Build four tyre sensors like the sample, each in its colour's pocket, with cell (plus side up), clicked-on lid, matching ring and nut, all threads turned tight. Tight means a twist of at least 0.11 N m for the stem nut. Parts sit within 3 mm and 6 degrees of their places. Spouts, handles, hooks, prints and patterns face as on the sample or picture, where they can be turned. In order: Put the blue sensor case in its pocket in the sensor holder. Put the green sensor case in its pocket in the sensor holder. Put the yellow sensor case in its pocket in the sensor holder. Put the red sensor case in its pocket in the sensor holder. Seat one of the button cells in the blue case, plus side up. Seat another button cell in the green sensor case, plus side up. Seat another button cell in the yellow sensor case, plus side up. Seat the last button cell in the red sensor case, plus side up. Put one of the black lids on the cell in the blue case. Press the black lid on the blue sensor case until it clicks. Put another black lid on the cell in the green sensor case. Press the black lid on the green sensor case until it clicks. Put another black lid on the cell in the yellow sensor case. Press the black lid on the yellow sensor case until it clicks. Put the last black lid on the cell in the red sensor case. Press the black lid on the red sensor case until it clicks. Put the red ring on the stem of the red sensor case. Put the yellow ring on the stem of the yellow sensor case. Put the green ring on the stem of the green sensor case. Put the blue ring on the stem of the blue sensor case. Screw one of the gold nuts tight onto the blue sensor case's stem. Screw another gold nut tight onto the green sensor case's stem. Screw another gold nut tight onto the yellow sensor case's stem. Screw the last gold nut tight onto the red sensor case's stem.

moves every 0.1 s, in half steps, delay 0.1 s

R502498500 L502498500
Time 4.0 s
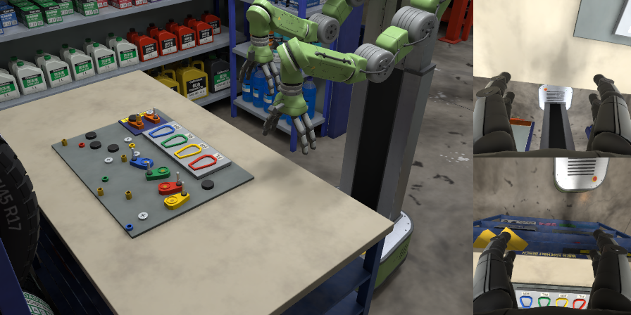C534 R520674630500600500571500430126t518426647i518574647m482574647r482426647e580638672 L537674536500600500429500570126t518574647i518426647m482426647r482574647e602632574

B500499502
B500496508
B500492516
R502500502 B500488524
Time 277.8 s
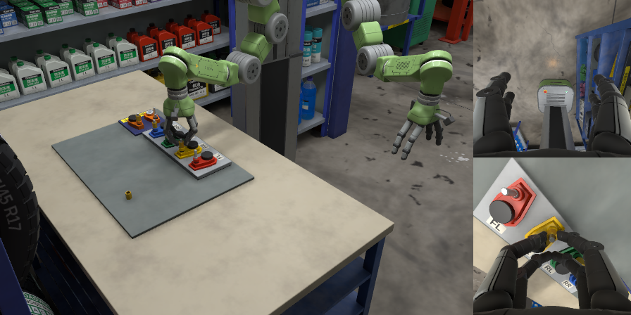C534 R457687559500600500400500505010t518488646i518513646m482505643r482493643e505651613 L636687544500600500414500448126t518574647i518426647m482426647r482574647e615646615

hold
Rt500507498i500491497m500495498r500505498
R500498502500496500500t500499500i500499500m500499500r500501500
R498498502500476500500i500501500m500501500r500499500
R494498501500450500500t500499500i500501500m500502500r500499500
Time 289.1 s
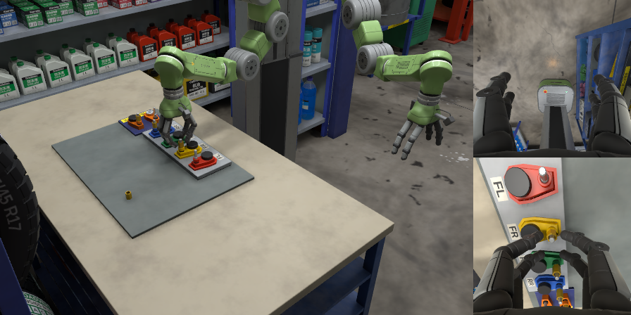C534 R454686558500600500416500445026t518479646i518521647m482520646r482479647e504647612 L636687544500600500414500448126t518574647i518426647m482426647r482574647e615645616

R496464497500490500500
R492464490500478500500
R480474476500458500500
R472484464500440502500
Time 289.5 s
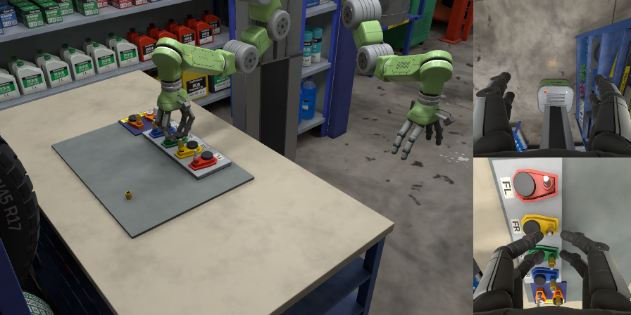C534 R453679556501600500423500436026t518479646i518521647m482520646r482479647e503640611 L636687544500600500414500448126t518574647i518426647m482426647r482574647e615646616

R462490450500422502500
R460496442500412500500
R459498437498408500500
R461498436498406502500
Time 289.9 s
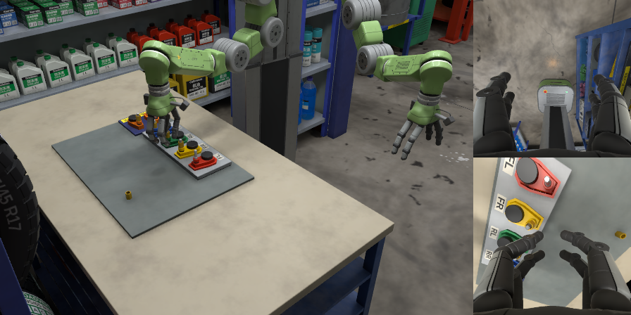C534 R445678545501600501469501405026t518479646i518521647m482520646r482479647e495635602 L636687544500600500414500448126t518574647i518426647m482426647r482574647e615646616

R465496435498406502500
R467496435498406502500e463466446
R469496437498406502500e465464447
R471498438498406502500e467472447
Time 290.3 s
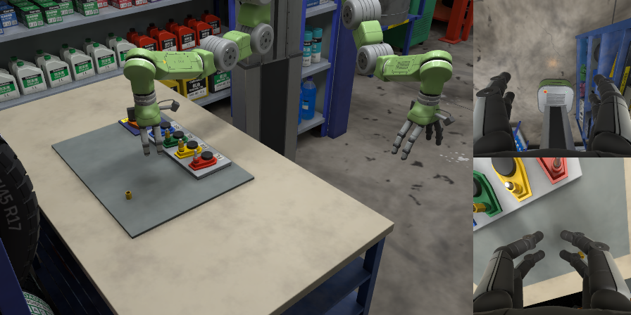C534 R438678531501600501535500406026t518479646i518521647m482520646r482479647e487629591 L636687544500600500414500448126t518574647i518426647m482426647r482574647e615646616

R473504438498406502500
R474510440498404502500
R476520443498406500500
R478532445498406500500e473490450
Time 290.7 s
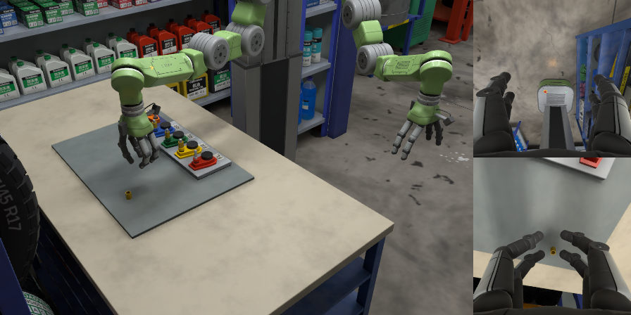C534 R432680518500600501586500450026t518479646i518521647m482520646r482479647e480623580 L636687544500600500414500448126t518574647i518426647m482426647r482574647e615646616

R480542445498406502500e475502451 Le501502496
R481548450498408502500e476504453 Le501498496
R482542456496416501500e477496459
R484538467496426501500e480498466 Le500500498
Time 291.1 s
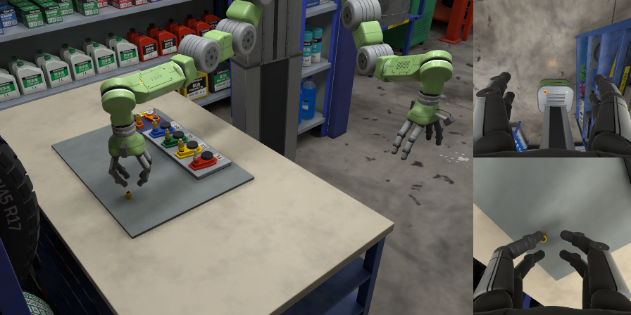C534 R428689506501600501599499513026t518479646i518521647m482520646r482479647e474621569 L636687544500600500414500448126t518574647i518426647m482426647r482574647e615646616

R490526480498446502500e486504477 Le500496498
R494514489498468502500
R498508498498486502500
R500502502
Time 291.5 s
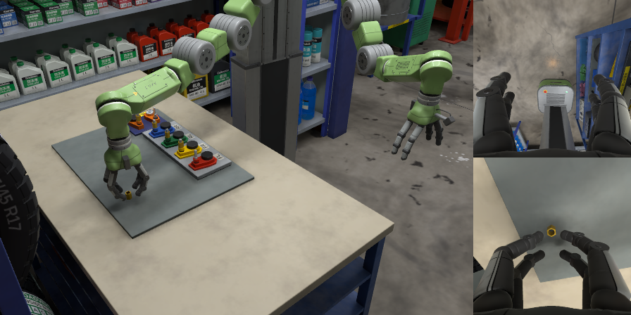C534 R425694502500600500589500546026t518479646i518521647m482520646r482479647e471620564 L636687544500600500414500448126t518574647i518426647m482426647r482574647e615646616

hold
hold
R503504505500498500500
R504510503
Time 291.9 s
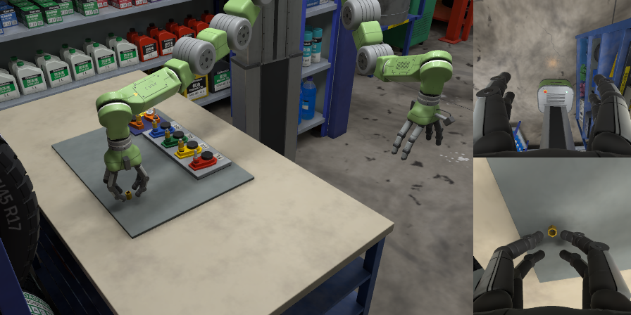C534 R425694502500600500589500547026t518479646i518521647m482520646r482479647e471621564 L636687544500600500414500448126t518574647i518426647m482426647r482574647e615646616

R504516503500498500500
R502516502t500502500i500496499m500498500r500503500
R501512504t500505500i500494499m500496500r500505500
R501506504i500494500r500505500
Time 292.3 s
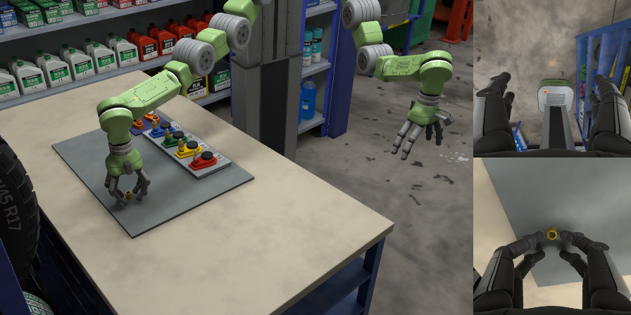C534 R426698501500600500588500547021t518481646i518518646m482519646r482481647e470621563 L636687544500600500414500448126t518574647i518426647m482426647r482574647e615646616

Rt500504500i500495500m500496500r500505500
Rt500504500i500496500m500496500r500505500
Rt500504500i500497500
Rt500501500m500499500r500501499
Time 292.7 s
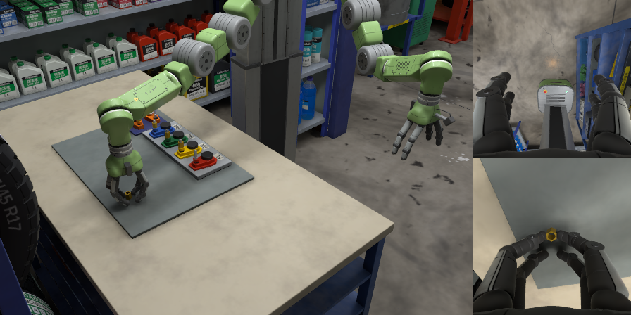C534 R426699501500600500588500547013t518485647i518514647m482515646r482486647e470621563 L636687544500600500414500448126t518574647i518426647m482426647r482574647e615646616

Rt500505498i500490497m500494498r500507497
Rt500510495i500483492m500487494r500514493
Rt500513494i500480490m500483492r500517492
Rm500488494
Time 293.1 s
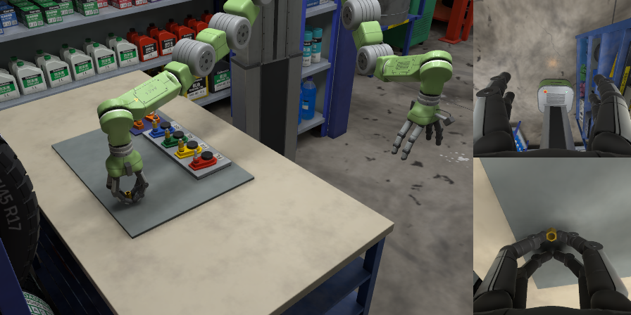C534 R426699501500600500588500547010t518486646i518512646m482507643r482495643e470621563 L636687544500600500414500448126t518574647i518426647m482426647r482574647e615646616

Rt500514494i500481491m500489495r500511495
R503496505
hold
hold
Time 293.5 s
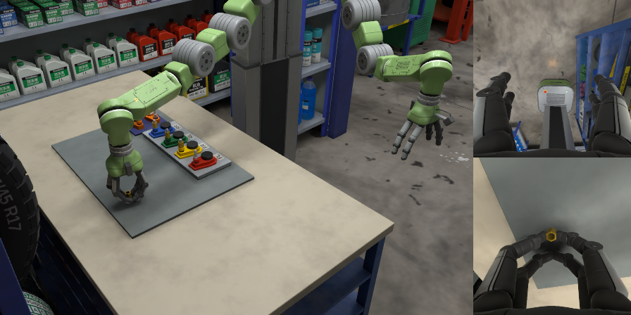C534 R426699502500600500588500547010t518486646i518512646m482507643r482495643e470622563 L636687544500600500414500448126t518574647i518426647m482426647r482574647e615646616

R508492510500492500500
R517484515500480500500
R533474529500462500500
R548462539500444500500
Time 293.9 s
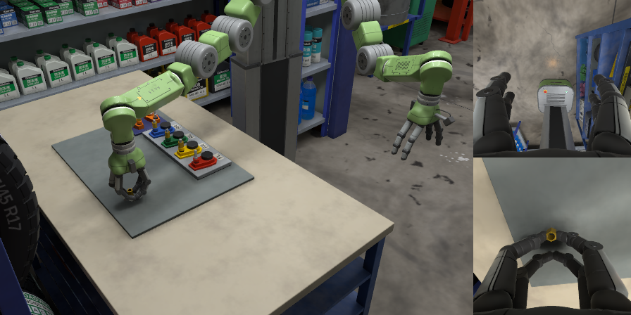C534 R428697503500600500583500555010t518486646i518512646m482507643r482496643e472623565 L635687544500600500414500448126t518574647i518426647m482426647r482574647e615646616

R562454552500430500500
R571446558500420500500
R574444562500416498500
R572444564502414498500
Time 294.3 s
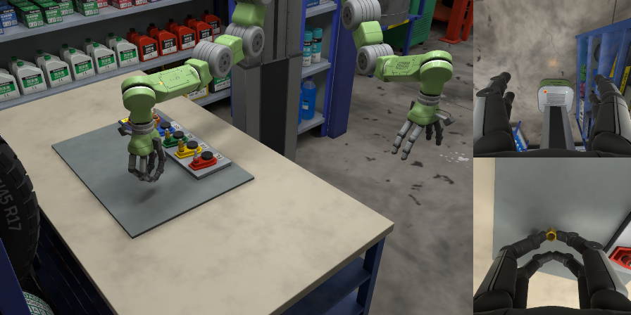C534 R441687513499600499546501589010t518486646i518512646m482507643r482496643e482628577 L636687544500600500414500448126t518574647i518426647m482426647r482574647e615646616

R569450566502414498500
R567458565502414498500e546492557
R565470565502414498500e545508555
R562482562502414498500e541522554
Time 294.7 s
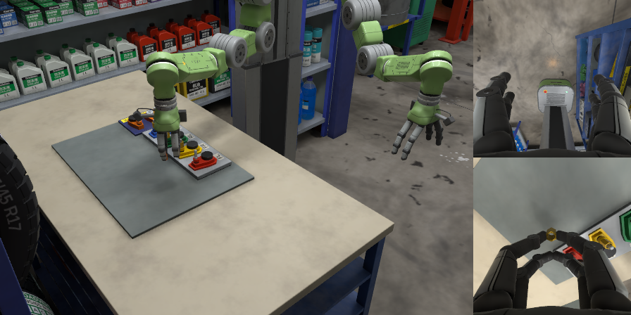C534 R455677526499600499487501599010t518486646i518512646m482507643r482496643e494627590 L636687544500600500414500448126t518574647i518426647m482426647r482574647e615646616

R562492562502414498500e539530552 Le500500498
R558498562502414500500e537528552
R551504554502422500500e532528547 Le500496498
R540510546502434498500e524524537
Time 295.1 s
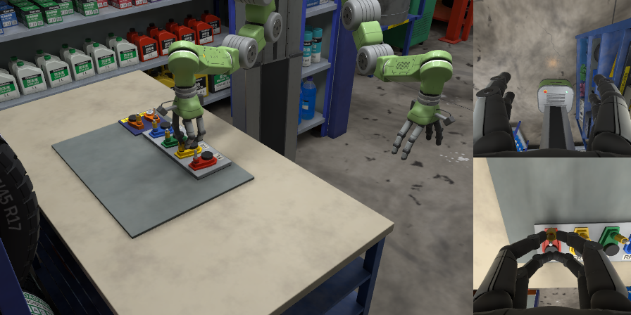C534 R467676538499600499432500574010t518486646i518512646m482507643r482496643e502633603 L636687544500600500414500448126t518574647i518426647m482426647r482574647e615646615

R528510534502452498500e516522523 Le500496498
R518512522502468498500e510516514
R508506510e503508505
Re500502498
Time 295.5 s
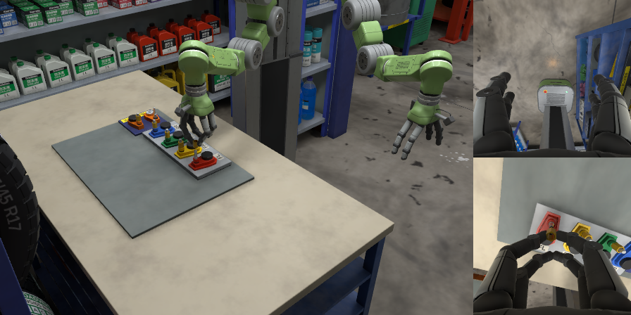C534 R472678544500600499413500549010t518486646i518512646m482507643r482496643e506637609 L636687544500600500414500448126t518574647i518426647m482426647r482574647e615646615

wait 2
R501498504500500500500
hold
R500506502
R496514497
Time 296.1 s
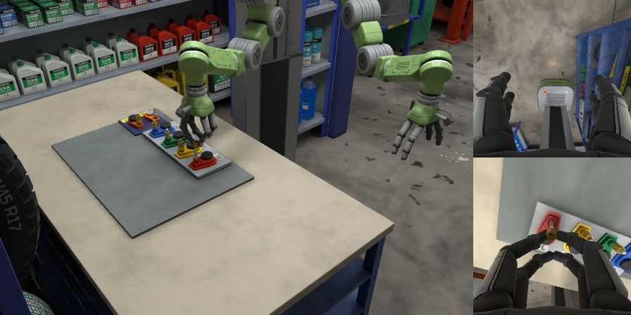C534 R472678544500600500413500549010t518486646i518512646m482507643r482496643e507638609 L636687544500600500414500448126t518574647i518426647m482426647r482574647e615646616

R496524497
R496528497
R498526500
R500518502
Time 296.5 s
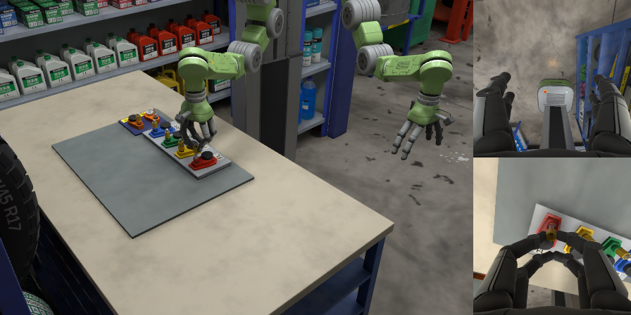C534 R471683543500600500413500549010t518486646i518512646m482507643r482496643e506641609 L636687544500600500414500448126t518574647i518426647m482426647r482574647e615646616

R501512504
R501506504e502498502
R502502502e502494502
hold
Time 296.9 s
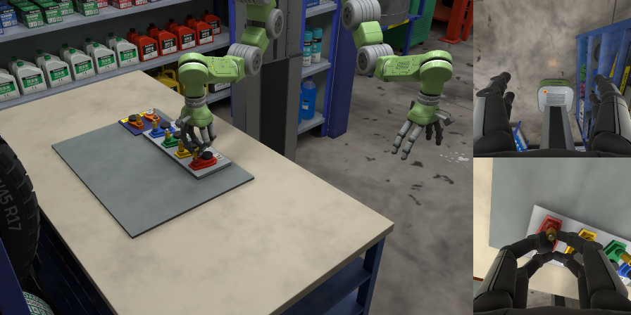C534 R471686543500600500413500549010t518486646i518512646m482507643r482496643e506642609 L636687544500600500414500448126t518574647i518426647m482426647r482574647e615646616

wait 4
R500500502
hold
R500500502
hold
hold
R506500499500530500500
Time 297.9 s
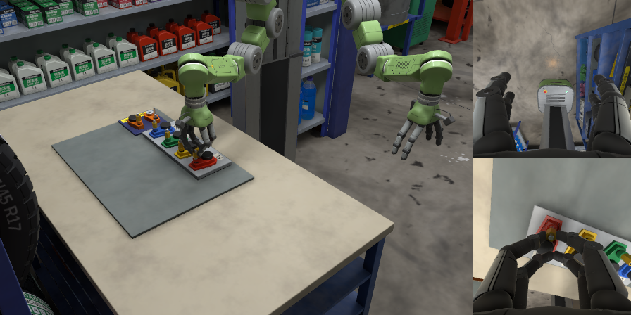C534 R471686543500600500413500549010t518486646i518512646m482507643r482496643e506641609 L636687544500600500414500448126t518574647i518426647m482426647r482574647e615646616

R511500494500564500500
R512500490500590500500
R511500486500606500500
R509500483500614500500
